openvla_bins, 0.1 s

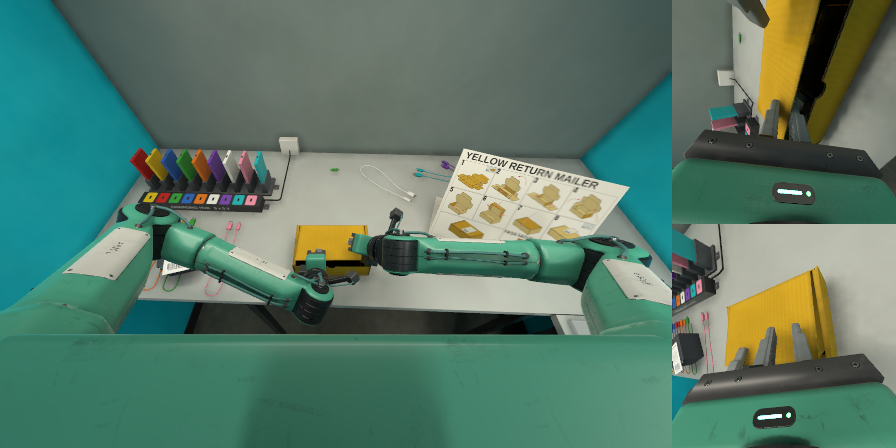R 59 55 698, -35 -4 94, 91 24 35, 22. L -50 93 707, -1 -34 94, 1 94 34, 14. Base. Head 0 55. Camera 731, 0 -57 -82

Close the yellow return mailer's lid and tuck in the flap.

128 128 128 128 128 128 51 128 128 128 129 128 129 65 128 128 128 128 128
